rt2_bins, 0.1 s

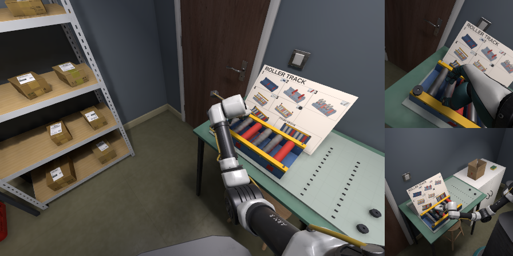R 603 -331 136, 24 0 -97, 58 -80 14, 41, tips 15 19 124, 24 75 125, 6 75 126, -10 41 66, -21 40 59. Base. Camera 72 -20 653, 69 -14 -71, -20 -98 0

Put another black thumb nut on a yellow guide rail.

0 121 123 129 126 127 133 147 128 128 128 128 128 128 128 128 128 128 128 128 128 128 128 128 128 128
